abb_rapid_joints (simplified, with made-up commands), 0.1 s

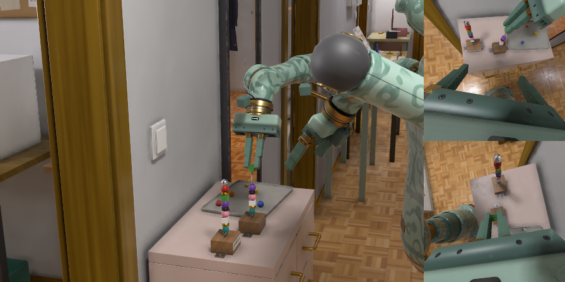R joints 103 38 -93 102 -99 73 -38, 505 -64 172, 8 46 -88, 99 -16 0, 13. L joints 129 30 -104 142 -130 77 -114, 375 41 223, 48 -30 -83, -53 -85 0, 110. Torso joints 302. Camera 362 1358 617, 16 -95 -26, -99 -16 -2
T_ROB_R: MoveAbsJ [103.1,37.6,-93.1,102.5,-98.8,72.7,-38.3], v10, fine, tool0;
T_ROB_R: g_MoveTo 13.4;
T_ROB_L: MoveAbsJ [129.3,30.4,-104.0,142.3,-129.7,77.3,-114.1], v10, fine, tool0;
T_ROB_L: g_MoveTo 110.0;
Set_torso [301.7];

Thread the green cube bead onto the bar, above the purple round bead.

T_ROB_R: MoveAbsJ [101.5,37.6,-93.7,102.5,-99.7,71.2,-38.0], v80, fine, tool0;
T_ROB_R: g_MoveTo 8.5;
